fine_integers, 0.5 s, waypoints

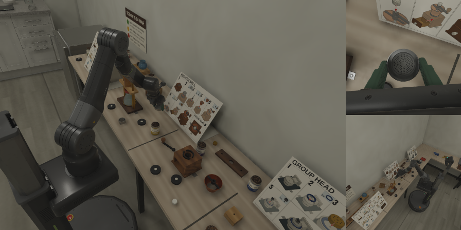R 633 141 116, 33 8 -94, 24 -97 0, 56. Base. Camera -97 -709 982, 55 54 -64, 74 -67 7
63254,14110,11575,-30327,-3715,-5372,5623,0,0,0

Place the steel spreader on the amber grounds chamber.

55556,24314,21986,-30113,-4568,-5349,4645,1,4,-1
